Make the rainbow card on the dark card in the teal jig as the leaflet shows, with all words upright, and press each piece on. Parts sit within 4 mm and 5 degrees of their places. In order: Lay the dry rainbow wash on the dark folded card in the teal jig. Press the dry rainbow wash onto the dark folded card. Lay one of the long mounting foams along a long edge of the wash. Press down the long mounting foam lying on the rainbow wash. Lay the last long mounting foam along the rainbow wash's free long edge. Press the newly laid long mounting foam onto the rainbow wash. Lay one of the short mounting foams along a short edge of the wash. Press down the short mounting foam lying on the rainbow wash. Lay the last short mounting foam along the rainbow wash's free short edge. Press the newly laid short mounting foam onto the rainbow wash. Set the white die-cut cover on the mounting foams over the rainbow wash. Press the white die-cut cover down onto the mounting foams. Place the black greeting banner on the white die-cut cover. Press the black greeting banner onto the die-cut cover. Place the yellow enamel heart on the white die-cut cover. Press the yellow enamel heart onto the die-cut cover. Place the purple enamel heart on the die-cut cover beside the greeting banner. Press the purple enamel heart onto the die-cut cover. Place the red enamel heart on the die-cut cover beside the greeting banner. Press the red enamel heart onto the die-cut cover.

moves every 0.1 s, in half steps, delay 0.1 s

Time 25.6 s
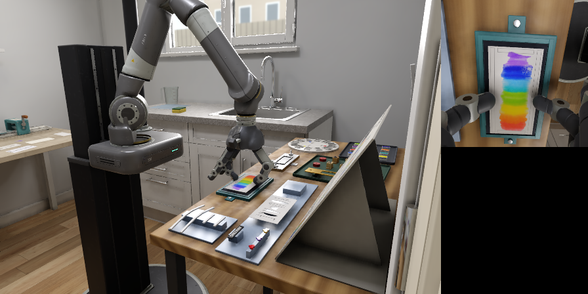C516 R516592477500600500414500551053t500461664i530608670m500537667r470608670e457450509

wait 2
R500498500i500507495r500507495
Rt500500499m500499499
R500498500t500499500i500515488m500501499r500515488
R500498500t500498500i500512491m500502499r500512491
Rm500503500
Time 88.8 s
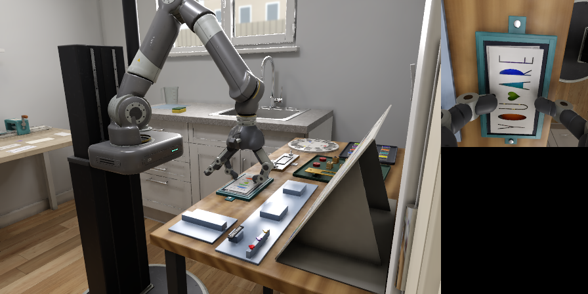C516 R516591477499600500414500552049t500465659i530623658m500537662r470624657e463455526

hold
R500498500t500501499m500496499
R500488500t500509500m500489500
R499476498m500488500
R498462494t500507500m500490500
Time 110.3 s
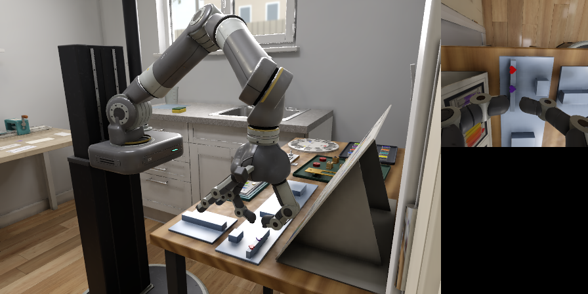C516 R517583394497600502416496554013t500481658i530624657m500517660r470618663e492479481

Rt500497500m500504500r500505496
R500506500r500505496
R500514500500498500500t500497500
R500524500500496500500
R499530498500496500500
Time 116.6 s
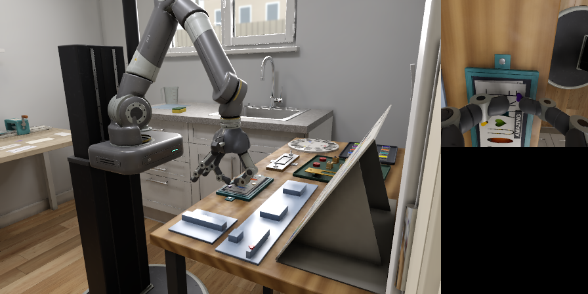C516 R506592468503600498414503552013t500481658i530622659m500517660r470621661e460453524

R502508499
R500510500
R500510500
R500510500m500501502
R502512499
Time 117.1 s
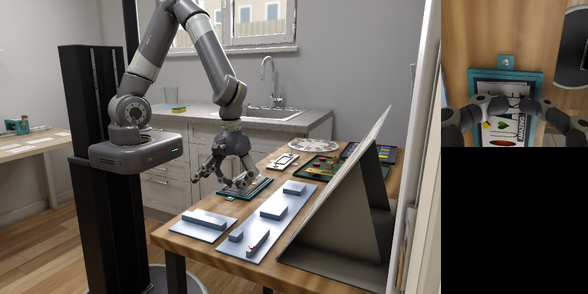C516 R506593467504600498414504552012t500481658i530625657m500516657r470623658e462454524

Rm500502504
Rm500503505
Rm500503506
Rm500503507
R501506498m500504507
R501492498m500504507
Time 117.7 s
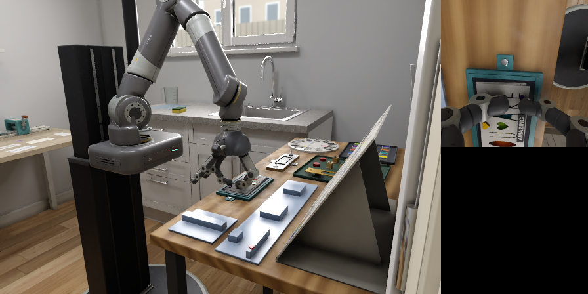C516 R506593467503600498414504552012t500481658i530625657m500515658r470623658e462454524

R501476498m500505507
R500452492
R500436479m500499498
R503456453501500502500m500498496
R507482425m500498496
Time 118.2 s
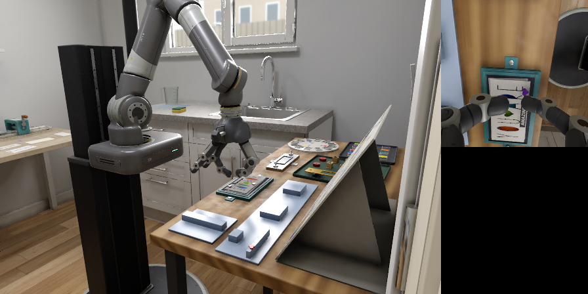C516 R506582462504600498414504551014t500481658i530625657m500518662r470623658e455451522

R510496399501502504500m500499498e583534484
R508500385e611554487
R508502385501502502500e598552463
R507500390502502501500e569540438
R507498388502502501500e555538426
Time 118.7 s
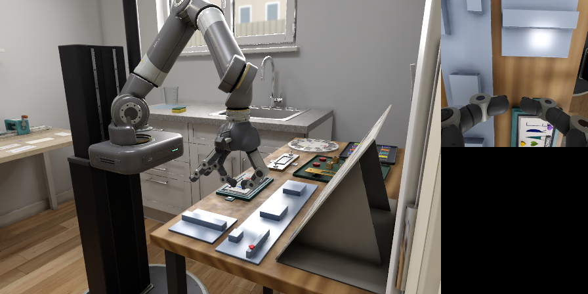C516 R509581432500600500415500553014t500480658i530625657m500517660r470623658e479463512

R510500383501502502500e549542417
R510502378
R508502377501502502500
R506504386
R508508398500500500500
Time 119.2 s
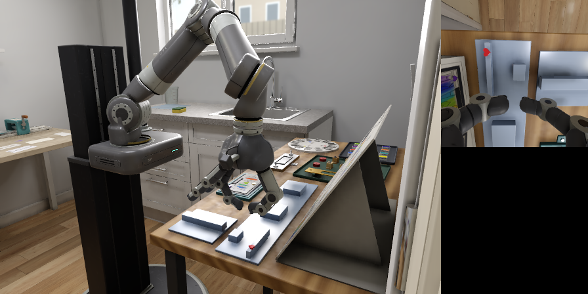C516 R511582399497600502416497554014t500480658i530625657m500517660r470623658e491476487

R507508423500500500500
R504506451498502501500
R503502476
hold
hold
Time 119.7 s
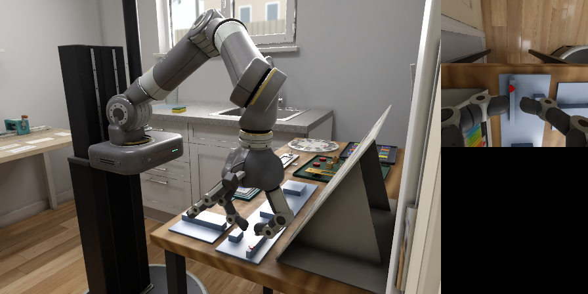C516 R512583386497600502416496555014t500480658i530625657m500517660r470623658e493483476

hold
hold
R500506500500498500500t500497500m500503500
R499514498
R499526498500496500500m500503500
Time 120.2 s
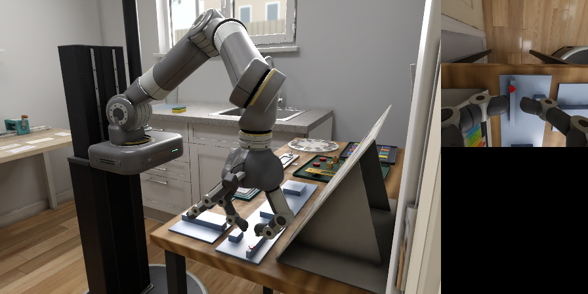C516 R512585386497600502416496554017t500479658i530625657m500519660r470623658e493484476

R499532498500494500500
R500528500
R500520500
R500510500
R500504500
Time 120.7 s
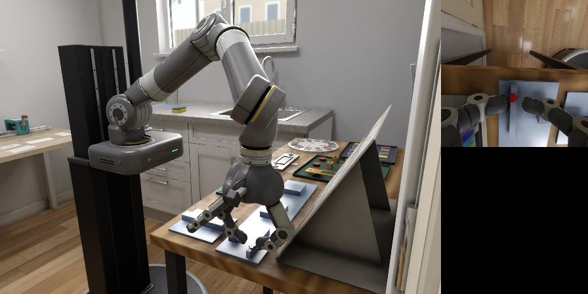C516 R512591386497600502414496552020t500478658i530625657m500520660r470623658e494486475

hold
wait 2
Rt500506500m500495500
R498500501
Rm500495500
R500500500t500504500m500495500
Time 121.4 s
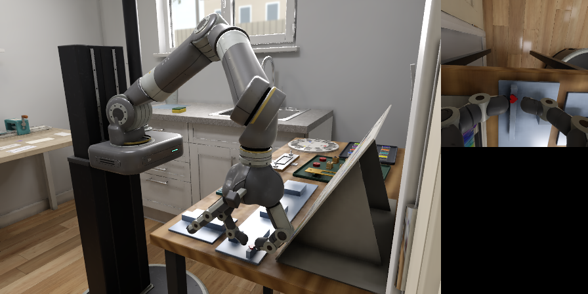C516 R512591386497600502414496552012t500482658i530625657m500517660r470623658e494486475

Rt500503500m500495500
Rt500503500m500495500
Rt500501500m500495500
Rt500500499m500499499
Rt500501499i500498501m500498498r500499500
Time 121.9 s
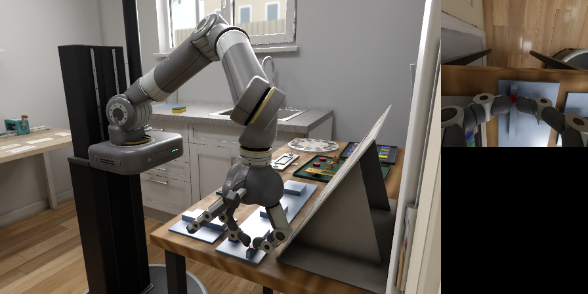C516 R512591386497600502414496552004t500484659i530625657m500512661r470623658e494486475

Ri500497503r500498501
Rt500502499i500497503m500497499r500498502
R500502500i500494505
Ri500497503r500502498
hold
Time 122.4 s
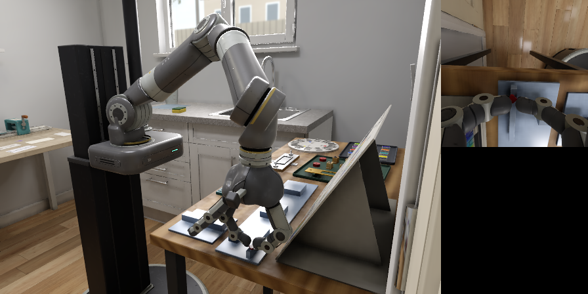C516 R512592386497600502414496552004t500484658i530617664m500512661r470619662e494486475

hold
R500492500
R500484500
R499476504
R500472515
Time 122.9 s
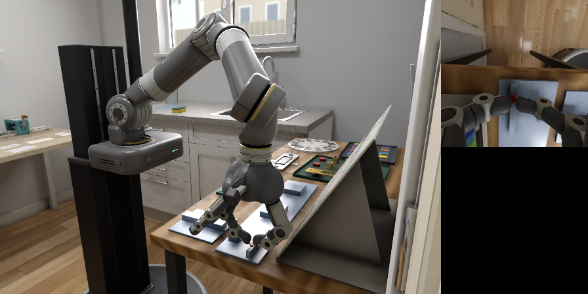C516 R512589386497600502414497552004t500484658i530618663m500512661r470615665e494485475

R500478537
R503488562
R504496586500500500500
R504498605499500498500
R504498613
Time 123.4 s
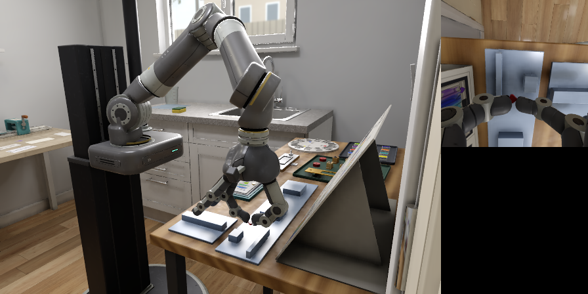C516 R513586406498600501414498552004t500484658i530618663m500512661r470615665e491475492

R504498613
R506500613
R504500613500500500500
R504500613
R504500613
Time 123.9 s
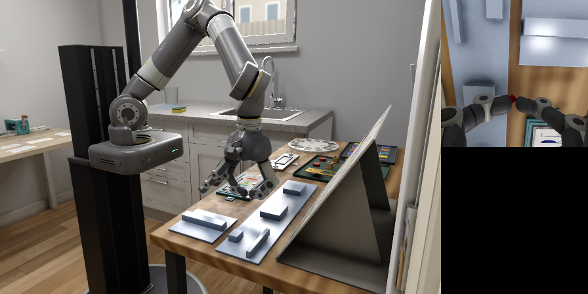C516 R514585438499600500414499552004t500484658i530618663m500512661r470615665e481465515

R504500613
R503500612500500500500
R504500613
R504500613
R505500611
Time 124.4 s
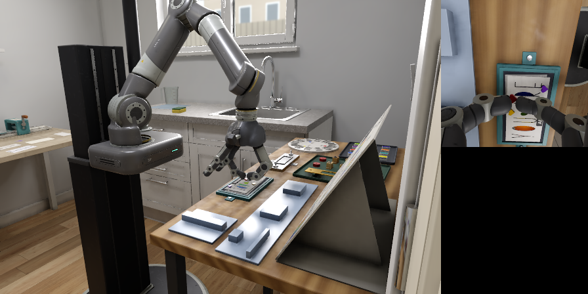C516 R515585469500600500415500552004t500484658i530618663m500512661r470615665e467460535

R504502605500498500500
R503508589
R503516566
R503526539
R501530516502500499500
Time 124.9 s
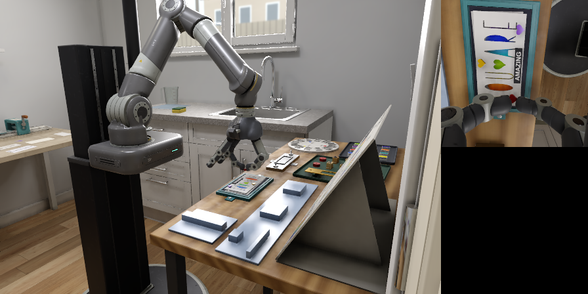C516 R516589491500600499414500551004t500484658i530618663m500512661r470615665e460461547

R500524506
R500516500
R500510500
R500506500
hold
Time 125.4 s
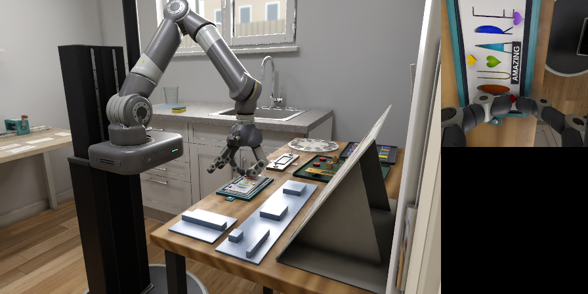C516 R516593492500600500414500551004t500484658i530618663m500512661r470615665e462462547

hold
R500498500t500501499i500501499r500503497
R500496500t500501500m500499500r500501499
R500492500t500499500i500501500m500501500r500501500
R502490499t500498500i500501499m500503500
R507494496499500498500t500496500m500504500
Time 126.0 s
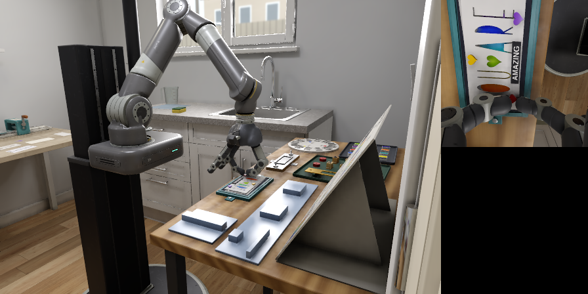C516 R516592492500600500414500551005t500484658i530617664m500512661r470614666e461462547

R514498490497500497500t500497500i500504497m500505500r500505496
R516500489496500495500i500505496r500507494
R512502492496500495500i500506495r500508494
R505506494m500501499r500506495
R502508499
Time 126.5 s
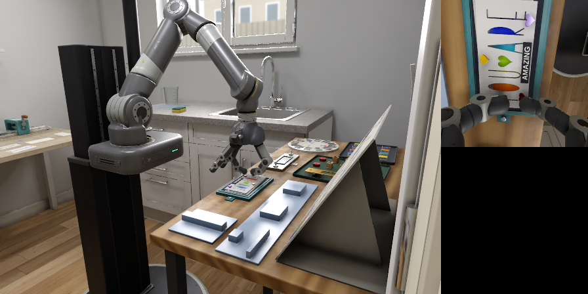C516 R520592490503600497414504551013t500481658i530622659m500517661r470621660e463463547

R500510500i500502498r500502498
R500510500i500501499
R500510500m500501502
R500512500i500502498
Rm500502504
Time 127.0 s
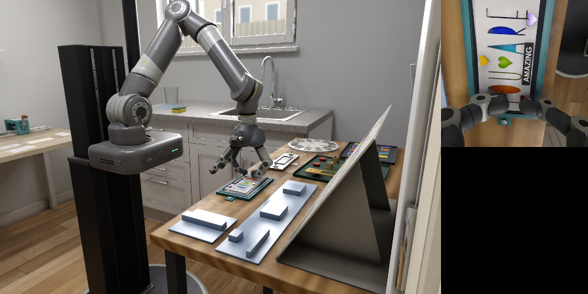C516 R520593490503600498414504551012t500481658i530623659m500516657r470624657e464463547

R501510498m500502505
Rm500503506
Rm500503507
Rt500500499m500505507
R502506499m500506508
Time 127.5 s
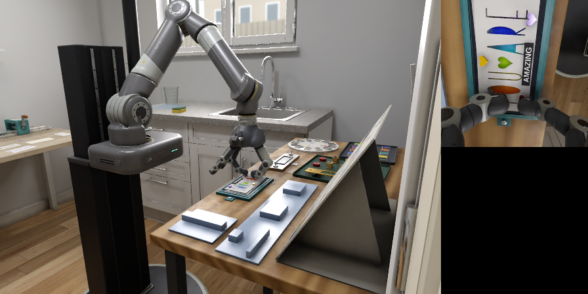C516 R519594490503600498414504551010t500481658i530623659m500514657r470624657e464463547

R502498499m500507508
R500492500
R498486501m500507505
R498486501
Rt500500501m500500499
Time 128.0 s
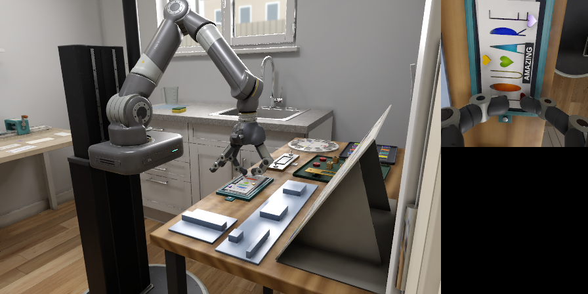C516 R520591490503600497414504551016t500481657i530623659m500520665r470624657e461462547

Rm500497496
Rm500496496
Rm500497497
R499492498t500492500m500506499
R499482498t500484501m500516499
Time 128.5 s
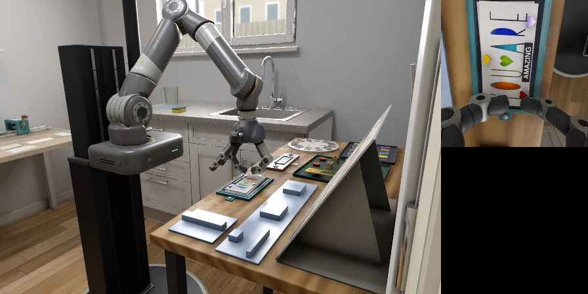C516 R520590490503600497414504551014t500480658i530623659m500518661r470624657e461462547

R499462498t500480506m500523510
R496438495t500481511m500519512e457474488
R488418479
R476406455
R463408430t500498502
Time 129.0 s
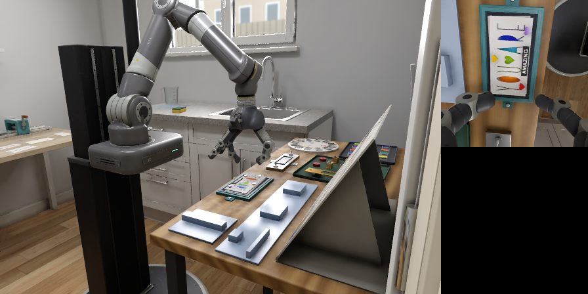C516 R518574486504600497414505551062t500457668i530623659m500542672r470624657e448454543

R450418408t500498501e475484478
R446438399t500500499
R447462405t500501499
R456482421t500501499e498486459
R472494446e499490467
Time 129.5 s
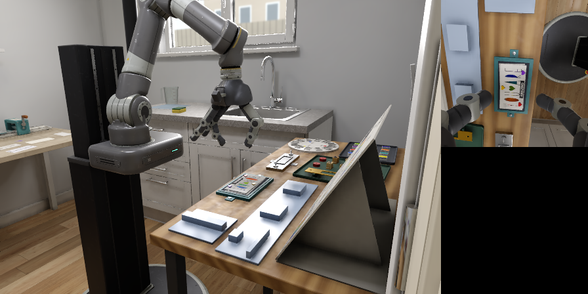C516 R504557462504600498414504551064t500455670i530623659m500542672r470624657e444450533

R486500473e501496483
R495500491
hold
hold
R500500500
